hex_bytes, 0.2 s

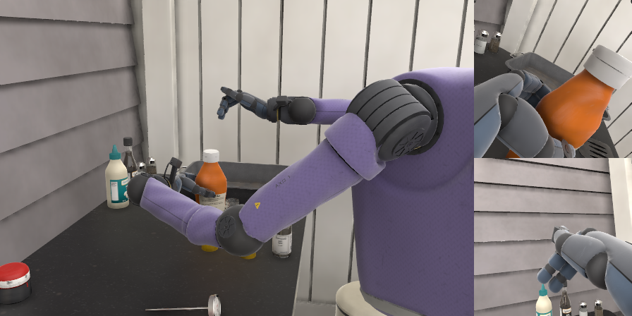R -35 193 1164, -86 44 -27, -50 -58 64, 0, tips 44 84 67, 26 41 107, 7 41 107. L -75 376 1101, 88 36 29, 31 1 -95, 43, tips 15 -7 106, 26 -65 107, 7 -65 107. Camera 488, 0 26 97, 100 -1 0

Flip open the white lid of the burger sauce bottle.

70973099C800800800FFF8008008008008008008008008007957F98377DE80280CA9A800800800800800800800800800
